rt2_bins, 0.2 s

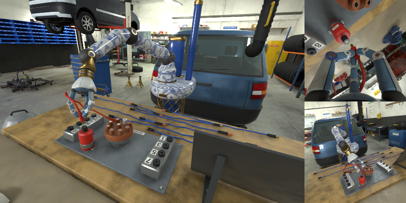R 770 -104 166, 54 29 -79, 68 40 61, 8, tips 0 -9 143, 12 5 145, -14 3 146. Base. Camera 1089 337 432, -84 -37 -39, -42 91 3

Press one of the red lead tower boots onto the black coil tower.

0 125 129 124 112 128 128 255 128 128 128 128 128 128 128 128 128 128 128 128
